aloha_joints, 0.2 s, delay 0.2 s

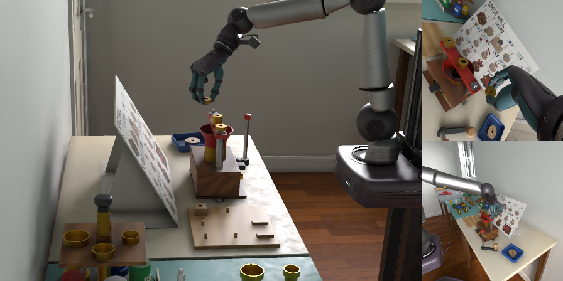R joints 25 11 3 95 34 53 -65, 529 -87 215, 0 0 -100, 89 46 0, 20, tips 14 30 124, 24 65 125, 6 66 125, -10 43 56, -22 42 51. Torso joints 559. Base. Camera 776 1777 801, -13 -93 -35, -99 12 4
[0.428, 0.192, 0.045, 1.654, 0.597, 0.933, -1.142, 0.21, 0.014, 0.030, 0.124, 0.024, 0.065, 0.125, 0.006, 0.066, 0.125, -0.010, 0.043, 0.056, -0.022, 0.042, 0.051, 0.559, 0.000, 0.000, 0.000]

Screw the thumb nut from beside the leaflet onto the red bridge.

[0.414, 0.157, 0.085, 1.655, 0.610, 1.033, -1.237, 0.06, 0.017, 0.056, 0.114, 0.022, 0.050, 0.120, 0.005, 0.053, 0.120, -0.011, 0.043, 0.056, -0.021, 0.041, 0.051, 0.559, 0.000, 0.000, 0.000]
